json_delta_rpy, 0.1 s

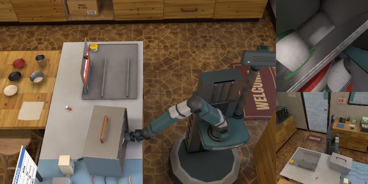R 121 -707 49, 63 -77 -11, -77 -63 1, 96, tips 14 -32 111, 21 120 114, 4 120 116. Base. Camera 1038 -615 1775, -60 6 -80, 15 99 -3

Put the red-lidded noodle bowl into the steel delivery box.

{"arm": {"thumb": {"thumb_x": 1.3, "thumb_y": 0.8, "thumb_z": 0.4}}}
